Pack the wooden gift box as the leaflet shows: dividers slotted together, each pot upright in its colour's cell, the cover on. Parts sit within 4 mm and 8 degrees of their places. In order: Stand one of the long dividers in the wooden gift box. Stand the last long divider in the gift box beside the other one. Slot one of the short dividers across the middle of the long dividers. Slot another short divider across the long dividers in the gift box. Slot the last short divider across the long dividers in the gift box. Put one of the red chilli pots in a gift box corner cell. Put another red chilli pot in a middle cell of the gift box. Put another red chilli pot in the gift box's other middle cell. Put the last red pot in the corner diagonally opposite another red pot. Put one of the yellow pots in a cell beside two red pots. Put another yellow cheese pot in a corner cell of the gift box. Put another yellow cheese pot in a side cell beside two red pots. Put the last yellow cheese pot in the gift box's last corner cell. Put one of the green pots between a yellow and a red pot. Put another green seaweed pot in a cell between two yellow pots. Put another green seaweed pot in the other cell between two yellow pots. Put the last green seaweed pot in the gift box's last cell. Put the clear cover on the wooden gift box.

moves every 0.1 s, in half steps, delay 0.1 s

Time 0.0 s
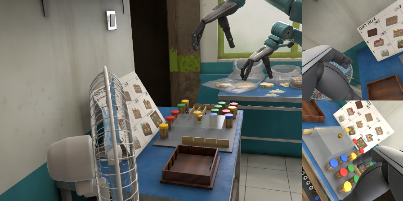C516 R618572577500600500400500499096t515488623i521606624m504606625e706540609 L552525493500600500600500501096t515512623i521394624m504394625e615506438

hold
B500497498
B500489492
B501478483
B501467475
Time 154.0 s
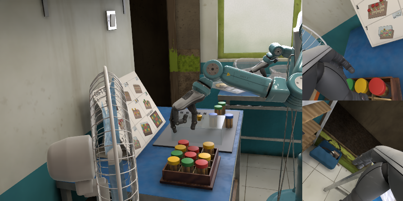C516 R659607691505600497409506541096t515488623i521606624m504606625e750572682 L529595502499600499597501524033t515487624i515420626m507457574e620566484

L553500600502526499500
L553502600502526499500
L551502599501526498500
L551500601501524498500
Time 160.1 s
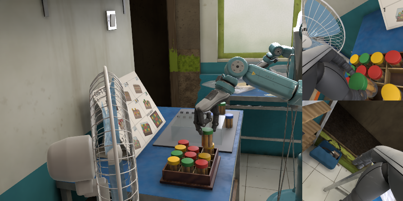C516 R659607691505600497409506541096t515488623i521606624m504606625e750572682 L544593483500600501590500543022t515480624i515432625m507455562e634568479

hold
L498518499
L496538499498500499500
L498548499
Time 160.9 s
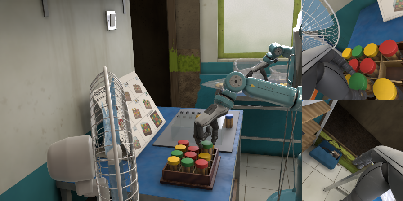C516 R659607691505600497409506541096t515488623i521606624m504606625e750572682 L543607483501600500590500543022t515480624i515432625m507455562e636572481

L500526500
L500514500
hold
hold
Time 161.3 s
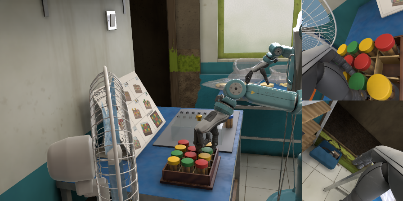C516 R659607691505600497409506541096t515488623i521606624m504606625e750572682 L543611483500600500590500543022t515480624i515432625m507455562e637573482

L500500500t501492499i501508499
L500498500t500497500i500503500
Lt500501500i500499500
Lt500501500
Lt500502500i500498500
L499496502t500499500i500501500
L503480505500502500500t500502500i500498500
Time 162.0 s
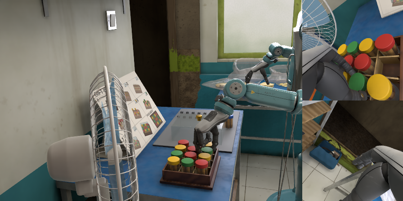C516 R659607691505600497409506541096t515488623i521606624m504606625e750572682 L543611483500600500590500543025t515482625i515430626m507455562e637573482

L505464516500504500500t500507500i500491500m500501504
L517462547500510500500t500507500m500501506
L528468580500518500500t500503500
L536480601501524498500m499500506
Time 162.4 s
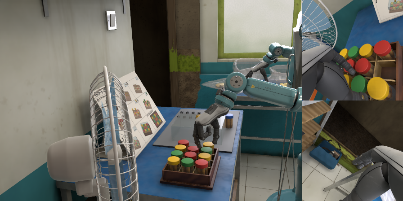C516 R659607691505600497409506541096t515488623i521606624m504606625e750572682 L545604490500600499593500538034t515488625i515422626m507456567e637573481

L536488607501526498500i500499500m499500506
L537494610502526501500
L537498612502526501500m500500503
L539500612501526498500e490510514
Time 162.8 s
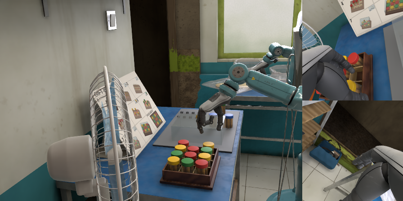C516 R659607691505600497409506541096t515488623i521606624m504606625e750572682 L553601512500600499598500520034t515487625i515420626m506456573e638576484

L537500610501526498500e482510518
L537500610502526499500e480514523
L537500610502526499500
L539500610502526501500
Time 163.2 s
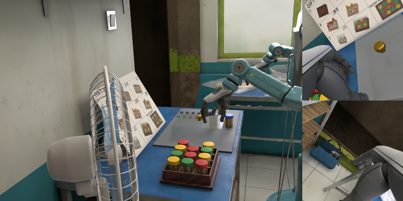C516 R659607691505600498409506541096t515488623i521606624m504606625e750572682 L561602536500600499600500501034t515487625i515420626m506456574e634578489

L537500610500526500500
L537500612501526498500
L537500612502526499500
L537500610502526501500
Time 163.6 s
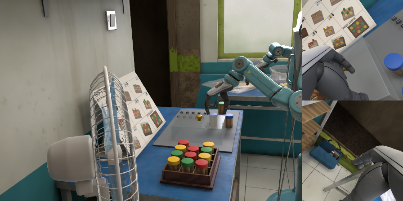C516 R659607691505600498409506541096t515488623i521606624m504606625e750572682 L568601560500600499598500482034t515487625i515420626m506456574e627583501

L538500608500526500500
L537500610500526500500
L539500610502526499500
L539500610502526499500
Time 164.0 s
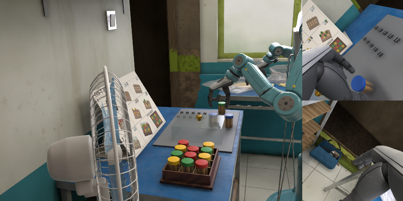C516 R659607691505600498409506541096t515488623i521606624m504606625e750572682 L576602583500600499593500464034t515487625i515420626m506456574e623588517

L537502610502526501500
L536504607500526500500
L535506603500524500500
L529510582502520501500
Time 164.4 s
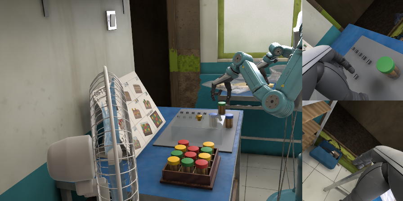C516 R659607691505600498409506541096t515488623i521606624m504606625e750572682 L584602606500600499585500447034t515487625i515420626m506456574e620589534

L520514556502514501500
L510512528
hold
hold
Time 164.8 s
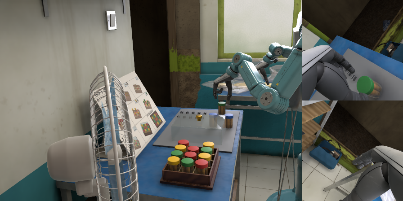C516 R659607691505600498409506541096t515488623i521606624m504606625e750572682 L588604617500600500580500440034t515487625i515420626m506456574e621589539

hold
hold
L499516498t500497500i500503500e499500489
L499532498t500495500i500505500
